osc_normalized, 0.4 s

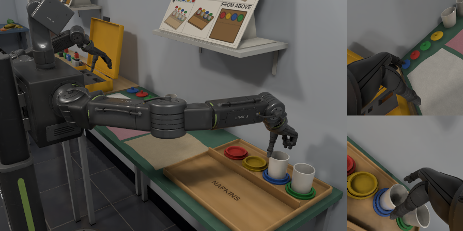R 584 -559 110, 0 0 -100, 100 1 0, 81, tips 12 -9 104, 20 84 106, 5 88 105, -8 33 55, -18 33 50. L 415 403 182, 0 0 -100, -100 0 0, 81, tips 13 10 103, 18 -89 104, 3 -90 105, -11 -90 102, -24 -88 86. Base. Camera -225 -1116 645, 53 74 -41, 81 -58 0

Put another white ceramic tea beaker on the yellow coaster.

[0.023, 0.398, 0.012, 0.000, 0.000, 0.000, -0.99, 0.000, 0.000, 0.000, 0.000, 0.000, 0.000, 0.000, 0.000, 0.000, 0.000, 0.000, 0.000, 0.000, 0.000, 0.000, 0.000, 0.000, 0.000, 0.000, 0.000, 0.000, -1.00, 0.000, 0.000, 0.000, 0.000, 0.000, 0.000, 0.000, 0.000, 0.000, 0.000, 0.000, 0.000, 0.000, 0.000, 0.000, 0.000, 0.000, 0.000]
